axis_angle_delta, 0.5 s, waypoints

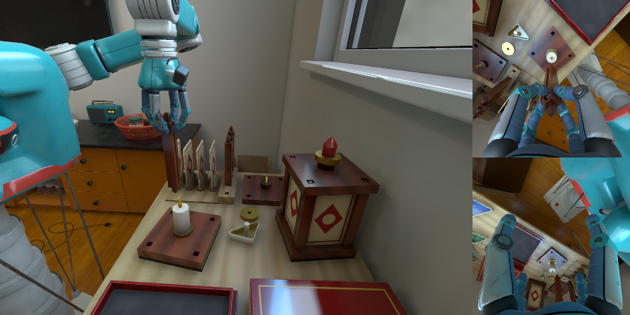R 245 -66 342, 0 0 -100, -9 100 0, 126, tips 0 -73 123, 72 0 123, 0 72 123, -72 0 123. L 411 185 285, -1 1 -100, 18 -98 -1, 15, tips 0 14 122, 14 0 123, 0 -14 123, -14 0 122. Base. Camera 685 -179 427, -30 85 -43, 94 34 2

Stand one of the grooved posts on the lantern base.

right position: 0.0 0.0 0.1
left position: -2.6 -7.6 -6.3; rotation: -0.04 -0.14 -0.99 2.8; gripper: 0.0; thumb: 0.0 -2.1 -1.4; index: -3.0 0.0 -2.2; middle: 0.0 3.1 -2.3; ring: 3.0 0.0 -2.2
